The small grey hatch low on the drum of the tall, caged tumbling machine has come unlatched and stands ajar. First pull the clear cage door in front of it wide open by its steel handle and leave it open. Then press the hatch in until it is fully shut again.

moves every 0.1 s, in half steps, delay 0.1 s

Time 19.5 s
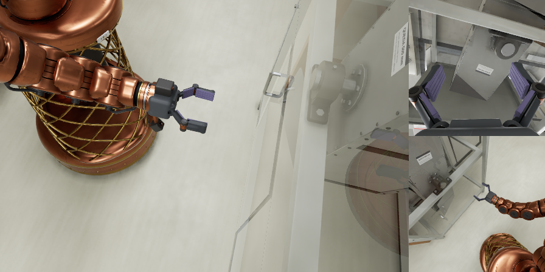C564 R510646337598507479518528594096e407600338

hold
R502504505493498502500
R508512514480496503500
R513520527464494505500
R518528537448492508500
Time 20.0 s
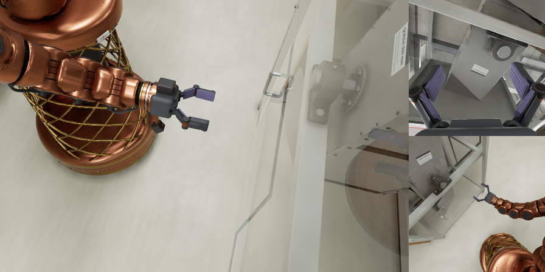C564 R511648339598506480516538591096e409600337

R520532542438490510500
R521534545434490511500
R520536547430490509500
R520538547430490509500
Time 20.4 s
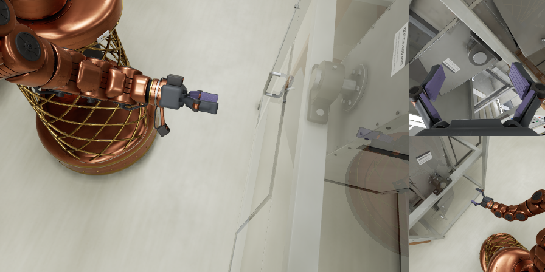C564 R515655348599505485506576565096e421603337

R520536547430492509500
R520534547430492509500
R521536551431492512500
R521536551430494514500
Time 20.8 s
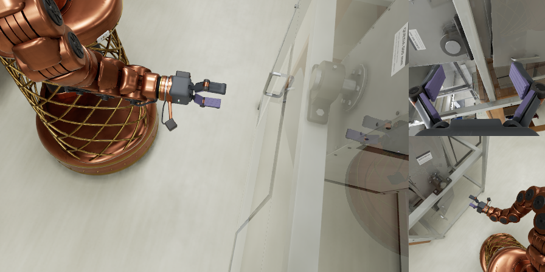C564 R519662358599505489497598518096e437607341

R520538553430494516500
R520538553431494518500
R521538556434492521500
R522538558435492524500
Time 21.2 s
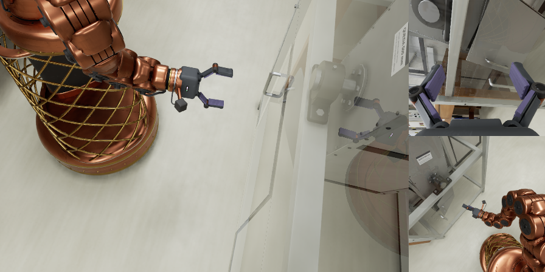C564 R524671370599512490485593466096e453609352

R520538559440492526500
R517536556450492528500
R516534551457492528500
R521536557455488534500
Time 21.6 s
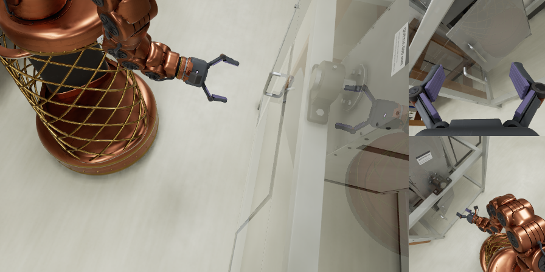C564 R528679382596527489473566430096e467607368

R524540570453486544500
R524542576457484550500
R522542577464484553500
R518540576473482554500
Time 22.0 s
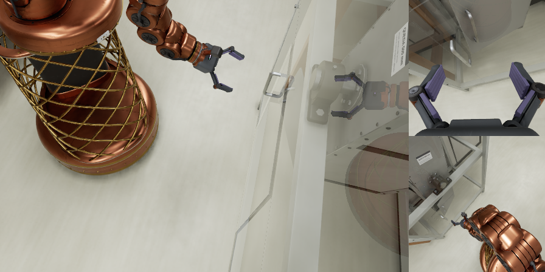C564 R533688397585551486468530410096e479599391

R520536576476482555500
R518530569483484549500e529460575
R514520557487486538500
R506514534495492524500
